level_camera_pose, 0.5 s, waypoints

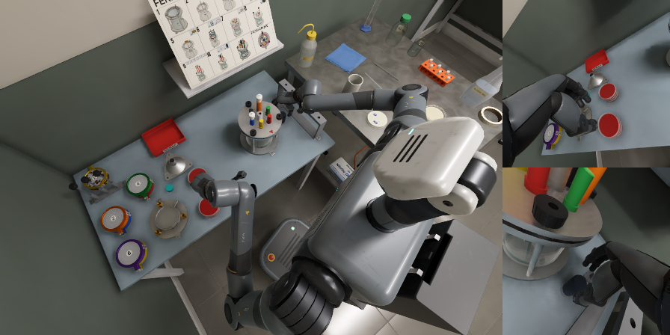R 137 955 720, -1 100 1, -87 -1 49, 58, tips 17 10 124, 27 83 125, 6 84 125, -13 40 67. L -166 798 263, -1 100 -1, 79 1 -61, 37, tips 17 -20 124, 26 -73 125, 6 -73 125, -13 -40 66. Base. Camera 1043, -2 92 40, 100 2 0
R534739430499600501413499549058t500500500i500500500m500500500r500500500 L459700316499600499579501439037t500500500i500500500m500500500r500500500 B500500500

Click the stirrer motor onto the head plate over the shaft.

R535746430499600501413499549058 L458700316499600499579501439037
